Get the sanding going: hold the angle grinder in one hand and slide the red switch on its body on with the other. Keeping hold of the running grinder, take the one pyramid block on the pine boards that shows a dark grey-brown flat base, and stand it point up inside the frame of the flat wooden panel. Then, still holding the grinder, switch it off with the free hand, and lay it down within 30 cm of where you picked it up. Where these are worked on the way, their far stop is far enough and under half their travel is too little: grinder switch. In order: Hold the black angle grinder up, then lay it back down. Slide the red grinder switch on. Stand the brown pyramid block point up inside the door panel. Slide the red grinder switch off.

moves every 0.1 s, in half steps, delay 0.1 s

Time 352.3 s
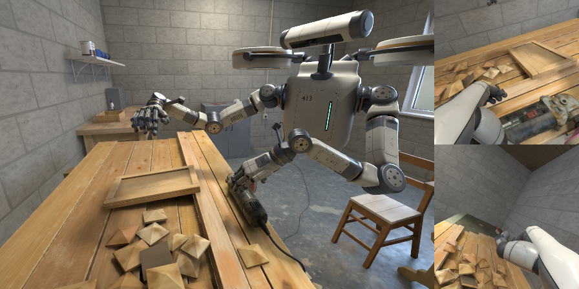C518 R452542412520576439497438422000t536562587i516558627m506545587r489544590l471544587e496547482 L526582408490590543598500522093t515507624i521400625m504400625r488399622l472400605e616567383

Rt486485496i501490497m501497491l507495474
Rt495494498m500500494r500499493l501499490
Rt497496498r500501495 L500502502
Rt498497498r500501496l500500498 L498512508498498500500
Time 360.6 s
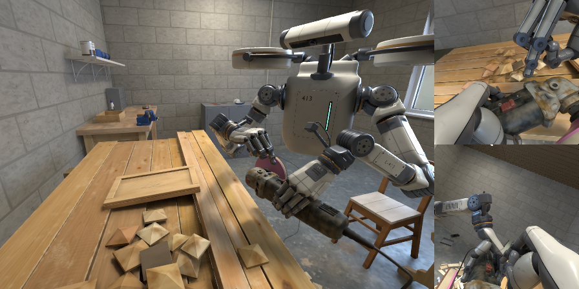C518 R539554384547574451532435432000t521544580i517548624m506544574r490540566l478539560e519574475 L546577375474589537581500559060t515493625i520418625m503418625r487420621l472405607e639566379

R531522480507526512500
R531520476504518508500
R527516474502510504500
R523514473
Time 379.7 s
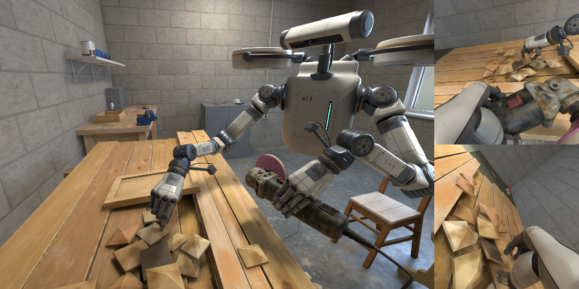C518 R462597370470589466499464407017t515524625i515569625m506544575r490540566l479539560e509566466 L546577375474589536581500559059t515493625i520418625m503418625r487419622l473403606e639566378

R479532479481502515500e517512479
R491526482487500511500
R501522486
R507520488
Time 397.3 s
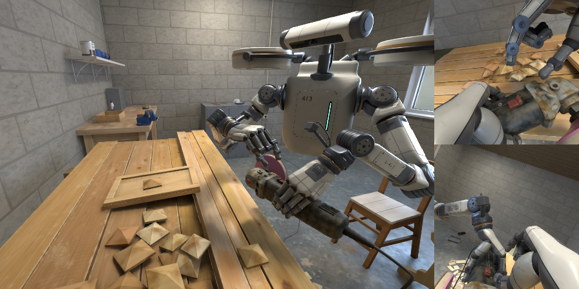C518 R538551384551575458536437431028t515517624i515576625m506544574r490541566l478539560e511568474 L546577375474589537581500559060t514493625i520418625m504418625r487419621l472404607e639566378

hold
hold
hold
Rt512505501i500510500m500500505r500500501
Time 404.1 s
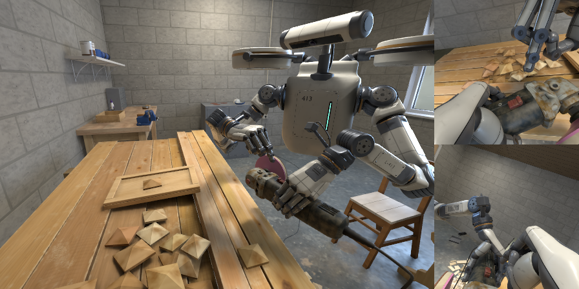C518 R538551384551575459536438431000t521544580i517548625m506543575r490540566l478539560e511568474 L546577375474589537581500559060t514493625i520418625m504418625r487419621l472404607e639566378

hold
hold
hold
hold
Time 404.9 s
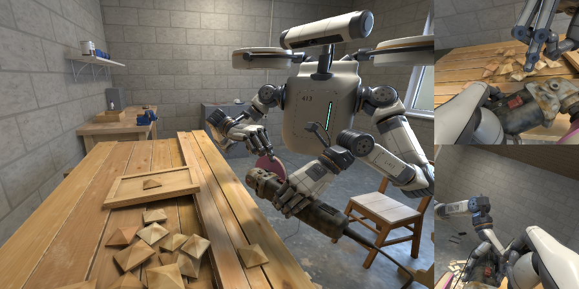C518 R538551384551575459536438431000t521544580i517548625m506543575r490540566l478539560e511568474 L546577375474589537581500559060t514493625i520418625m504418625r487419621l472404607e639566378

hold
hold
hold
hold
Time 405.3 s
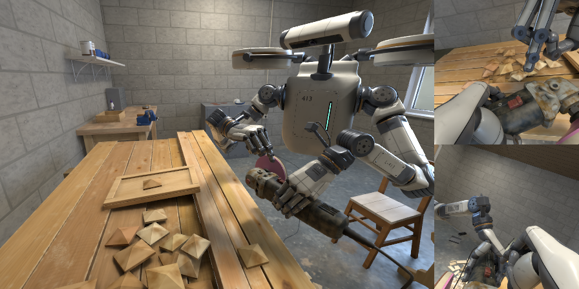C518 R538551384551575459536438431000t521544580i517548625m506543575r490540566l478539560e511568474 L546577375474589537581500559060t514493625i520418625m504418625r487419621l472404607e639566378

hold
R504510502
R508522504500502502500
R512534503
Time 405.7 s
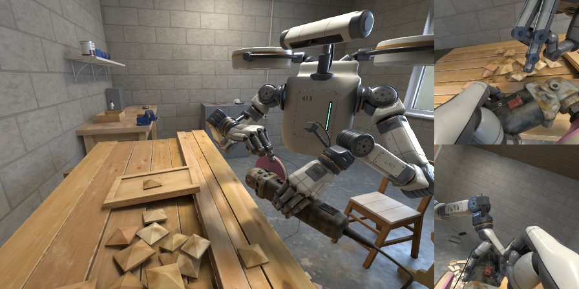C518 R538553384551575459536438431000t521544580i517548625m506543575r490540566l478539560e512569475 L546577375474589537581500559060t514493625i520418625m504418625r487419621l472404607e639566378

R514540503
R512538501
R508530500500500502500
R506520496
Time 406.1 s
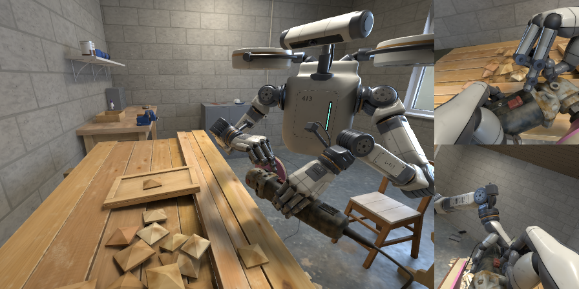C518 R541561385550576458536438430000t521544580i517548625m506543575r490540566l478539560e515571478 L546577375474589537581500559060t514493625i520418625m504418625r487419621l472404607e639566378

R508512494
R509506489
R511502487
R511502487i500501500
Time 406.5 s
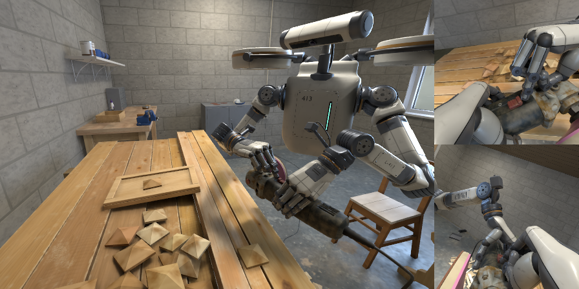C518 R542563382550576458536438430000t521544580i518546624m506543575r490540566l478539560e516572476 L546577375474589536581500559060t514493625i520419625m504418625r487419621l472404607e639566378

R513502487
R511504489i499504501
R510502491i499504502
R504494498i499505502
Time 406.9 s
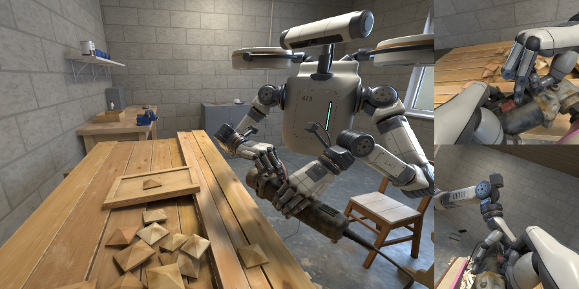C518 R544563380550576458536438431000t521544580i518545623m506543575r490540566l478539560e517572474 L546577375474589537581500559060t514493625i520419625m504418625r487419622l472404607e639566379

R498484506
R489468517498500500500i499503501
R481452525
R474440534i500499500e478482507
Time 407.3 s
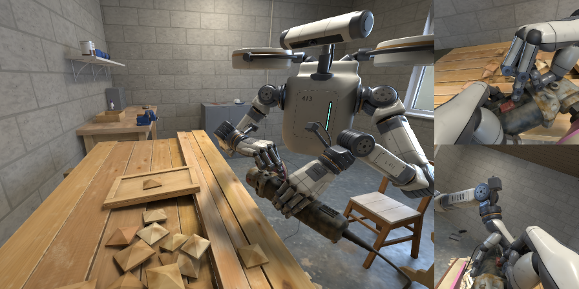C518 R543559382550576458536438431000t521544580i517549625m506543575r490540566l478539560e514570475 L546577375473589537581500559060t514493625i520418625m504418625r487419622l472404607e639566378

R472434538i500499500
R478444533
R483458525
R493480514
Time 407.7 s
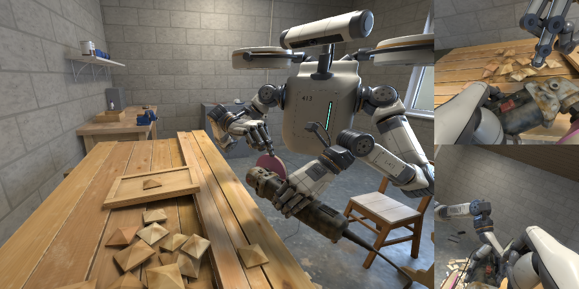C518 R537546389549576458537438431000t521544580i517548625m506543575r490540566l478539560e509566476 L546577375473589537581500559060t514493625i520418625m504418625r487419622l472404607e639566379

hold
R500498502
hold
hold
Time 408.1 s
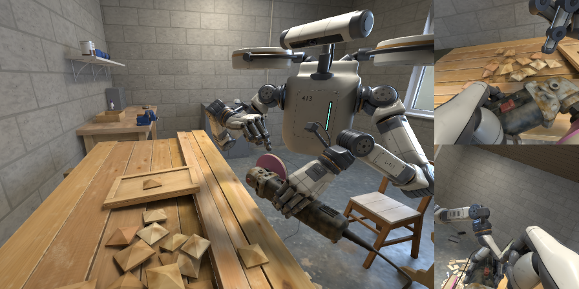C518 R536545390550576458537438431000t521544580i517548625m506543575r490540566l478539560e508566476 L546577375474589537581500559060t514493625i520418625m504418625r487419622l472404607e639566379

hold
hold
hold
hold
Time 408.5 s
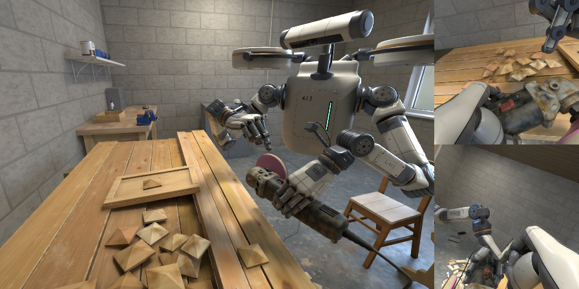C518 R536545390550576458537438431000t521544580i517548625m506543575r490540566l478539560e508566476 L546577375474589537581500559060t514493625i520418625m504418625r487419622l472404607e639566379

hold
hold
hold
hold
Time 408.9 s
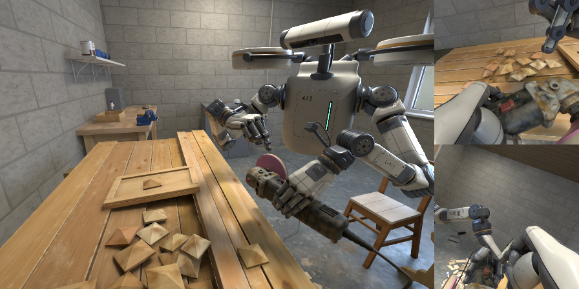C518 R536545390550576458537438431000t521544580i517548625m506543575r490540566l478539560e508566476 L546577375474589537581500559060t514493625i520418625m504418625r487419622l472404607e639566379

hold
hold
hold
hold
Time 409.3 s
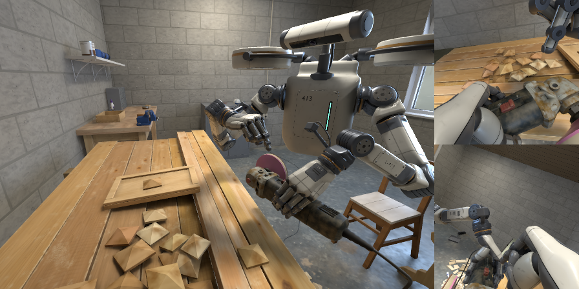C518 R536545390550576458537438431000t521544580i517548625m506543575r490540566l478539560e508566476 L546577375474589537581500559060t514493625i520418625m504418625r487419622l472404607e639566379

hold
hold
hold
hold
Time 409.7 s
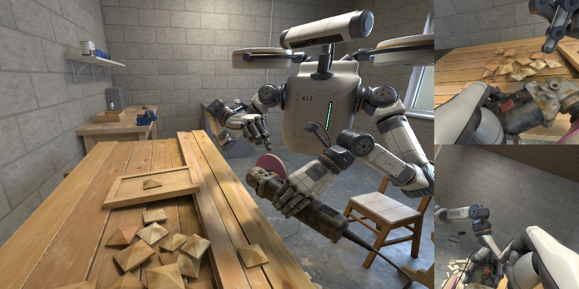C518 R536545390550576458537438431000t521544580i517548625m506543575r490540566l478539560e508566476 L546577375474589537581500559060t514493625i520418625m504418625r487419622l472404607e639566379

hold
hold
hold
R492494504
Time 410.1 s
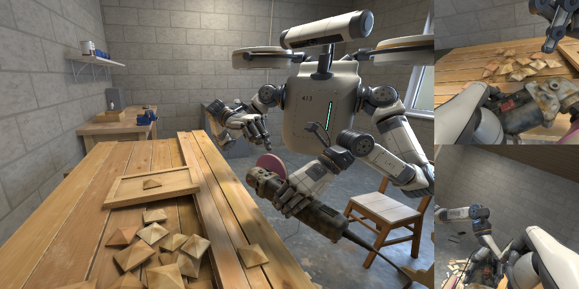C518 R536545390550576458537438431000t521544580i517548625m506543575r490540566l478539560e508566476 L546577375474589537581500559060t514493625i520418625m504418625r487419622l472404607e639566379

R478488509
R459480516
R443472523
R427468528500502500500 L498492506500502500500
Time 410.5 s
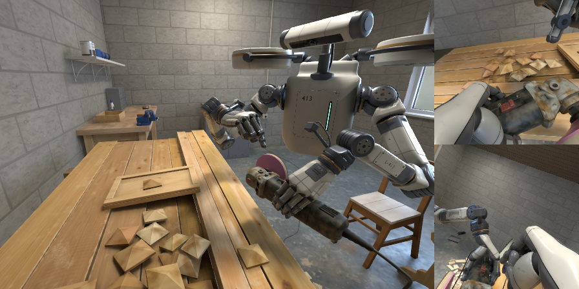C518 R529542392549576458537438431000t521544580i517548625m506543575r490540566l478539560e506562477 L546577375474589537581500559060t514493625i520418625m504418625r487419622l472404607e639566379

R416468533500506500500 L493494516500506500500
R412476533500512500500 L484496533498510498500
R410486531500518502500 L474498545496514498500
R407498529500526502500 L469502560496518498500
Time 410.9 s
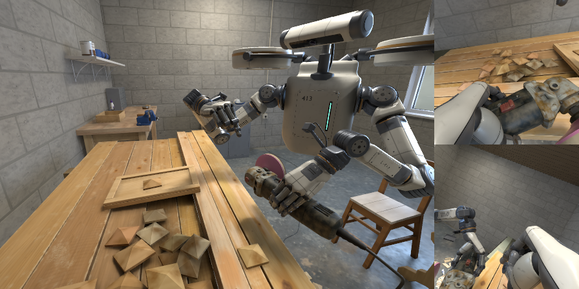C518 R510536398546576455532438428000t521544580i517548625m506543575r490540566l478539560e502557481 L543578380476590537584500554060t514493625i520418625m504418625r487419622l472404607e635567379

R407506527500532502500 L466506566496520498500
R407508527500532502500 L464506570496520498500
R405508527500534504500 L462504568496520498500
R405510527500534504500 L464504568496520498500
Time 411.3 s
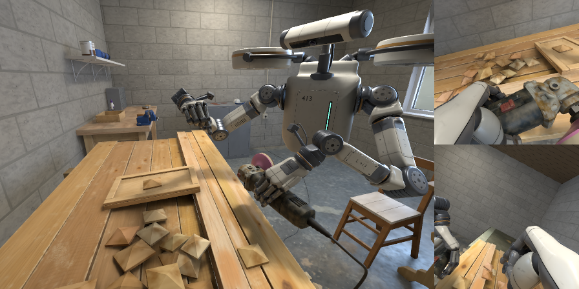C518 R489537403534576445515438423000t521544580i517548625m506543575r490540566l478539560e502556487 L536582395482591537591501541060t514493625i520418625m504418625r487419622l472404607e626569382

R407510527500534504500 L464506568496522498500
R409508527500534504500 L466508566496520498500
R407508525500534504500 L467510562496518498500
R417508523500530502500 L475518549496512500500
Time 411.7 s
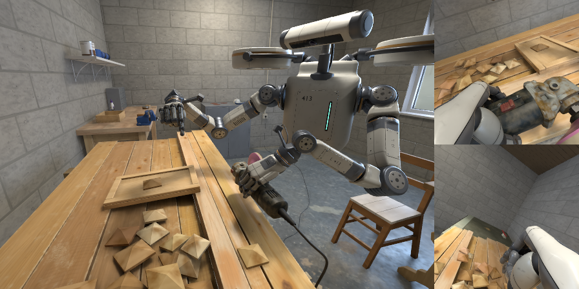C518 R467539408517577439496438421000t521544580i517548625m506543575r490540566l478539560e501554490 L528586410490593536596501527060t514493625i520418625m504418625r487419622l472404607e616570386

R433506520500526502500 L480528537498508500500
R455504513500520502500 L489536525
R470502508500512502500 L493536516
R486500505 L497530510
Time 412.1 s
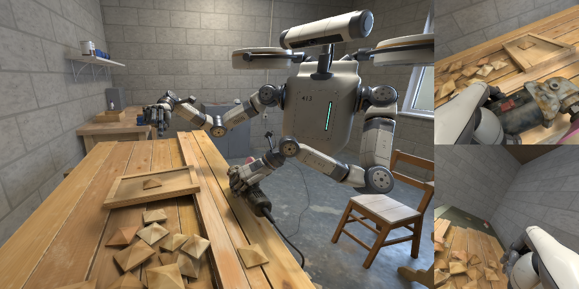C518 R454541412506577437483438423000t521544580i517548625m506543575r490540566l478539560e501553490 L524595417492594534598500522060t514493625i520418625m504418625r487419622l472404607e615572391

L496520506
L498510502
L500504500
L502498500
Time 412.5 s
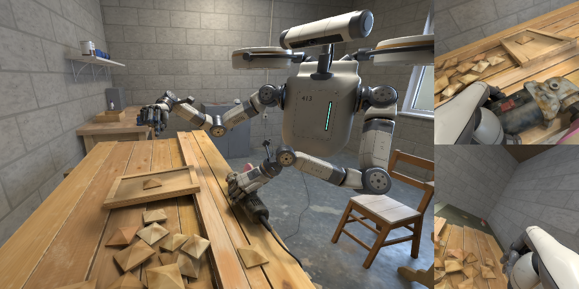C518 R452541412505577437483438423000t521544580i517548625m506543575r490540566l478539560e500553490 L523601418492593535598501522060t514493625i520418625m504418625r487419622l472404607e616574393

L502494500500502500500
hold
L500490498
hold
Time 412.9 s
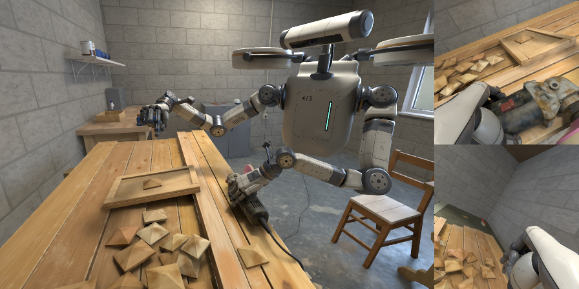C518 R452541412505577437483438423000t521544580i517548625m506543575r490540566l478539560e501553490 L523602419492593535598501521060t515493625i520418625m504418625r487419622l472404607e616574393

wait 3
R502500500
R502500498
hold
hold
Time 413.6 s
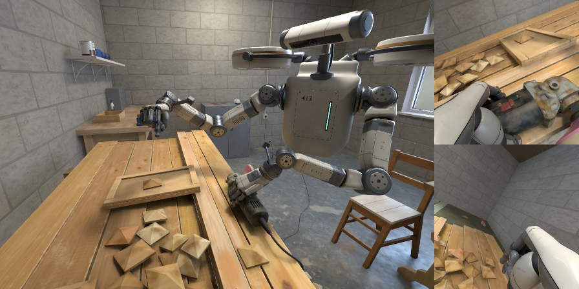C518 R452541412505577437483438423000t521544580i517548625m506543575r490540566l478539560e501553490 L523602418492593535598501521060t515493625i520418625m504418625r487419622l472404607e616574393

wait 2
L502502502t502472496i500514498m500507498r501504500
Lt500490500i500505500m500502500r500501500
L502500500500500500500t500501500i500499500m500499500r500499500l500499500
Lt500503500i500497500m500497500r500497500l500497499
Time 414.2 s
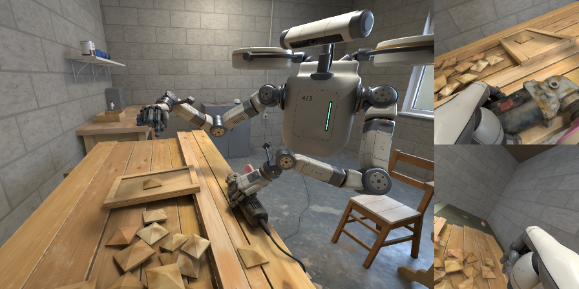C518 R453541412505577437483438423000t521544580i517548625m506543575r490540566l478539560e501553490 L523603419491593535598502521061t515494625i520418625m503418625r487419622l472405607e616574393

Lt500504500i500495500m500495500r500495500
Lt500513499i500486500m500484500r500484500l500492496
Lt500510499i501486500l500493496
Lt500506500m501491500r500489499l500496498
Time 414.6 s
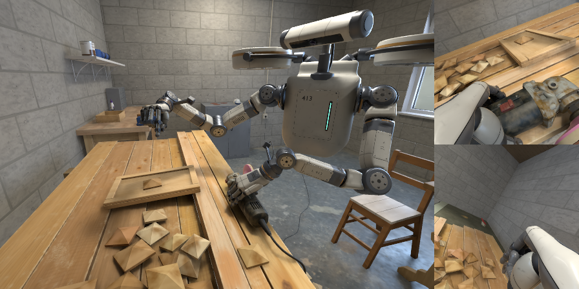C518 R453541412505577437483438423000t521544580i517548625m506543575r490540566l478539560e501553490 L523602419491593535598502521081t514503624i520407626m503407626r487408622l472399604e616574393

R500498500 Lt501500500i501497500l500502501
L502496496l500504502
L502486494
L501472486
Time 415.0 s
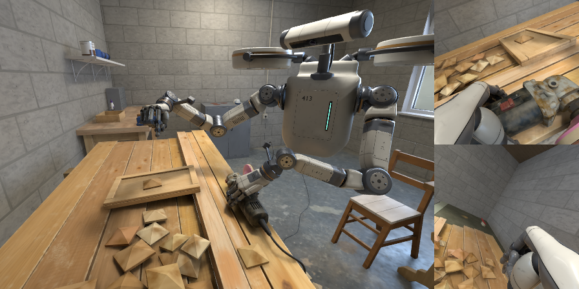C518 R453541412505577437483438423000t521544580i517548625m506543575r490540566l478539560e500553490 L523602418491593535598501521089t515505624i521401626m504402626r487401621l472400605e616573392

L503458480
L505448474
L510444467500500502500t500506499i500494499m500493500r501495500l500495498
L522440455502500506500t500507499m500492500l500494497
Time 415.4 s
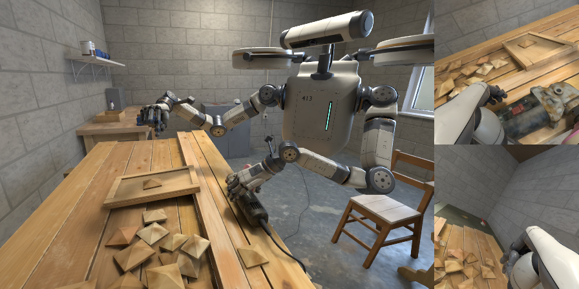C518 R453541412505577437483438423000t521544580i517548625m506543575r490540566l478539560e500553490 L524592413491593535598502521089t515505624i521401626m504402626r487401621l472401605e616570387

L533436444503502510500i500495499r500495500
L541432436503502514500r500496500
L544434433503502516500
L544434431503502514500i500499500
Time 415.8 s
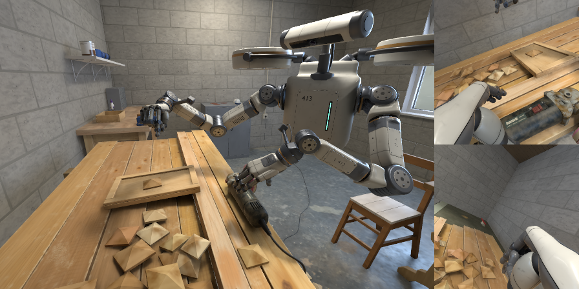C518 R453541412505577437483438423000t521544580i517548625m506543575r490540566l478539560e500553490 L531578401483592536597510520096t515512623i521395624m504394626r487394621l472396602e625566380

L541440438503502512500
L530456454503502510500
L518470469500502508500
L509486485
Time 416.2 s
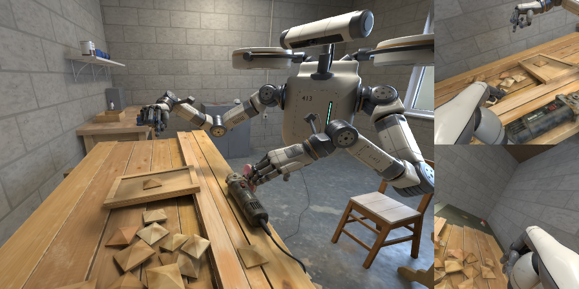C518 R453541412505577437483438423000t521544580i517548625m506543575r490540566l478539560e500553490 L539566389475589538596519519096t515512623i521396625m504394626r488393621l472395602e633563375

hold
L500500500
hold
hold
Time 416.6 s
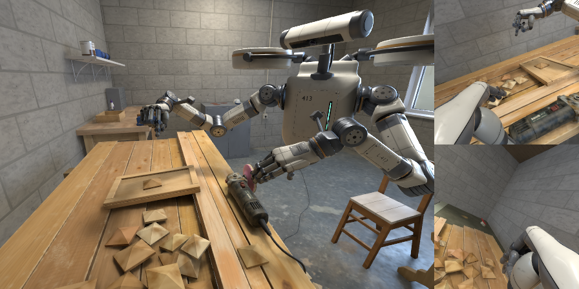C518 R453541412505577437483438423000t521544580i517548625m506543575r490540566l478539560e500553490 L540565388474589538596520519096t515512623i521396625m504394626r488393621l472395602e633562375

hold
hold
hold
hold
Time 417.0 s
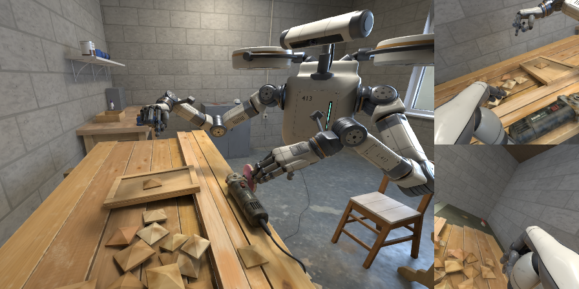C518 R453541412505577437483438423000t521544580i517548625m506543575r490540566l478539560e500553490 L540565388475589538596519519096t515512623i521396625m504394626r488393621l472395602e633562375

hold
hold
hold
hold
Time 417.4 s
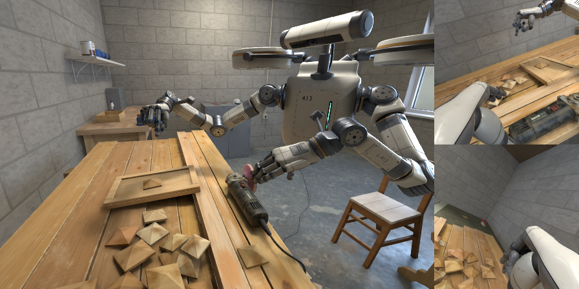C518 R453541412505577437483438423000t521544580i517548625m506543575r490540566l478539560e500553490 L540565388475589538596519519096t515512623i521396625m504394626r488393621l472395602e633562375

done
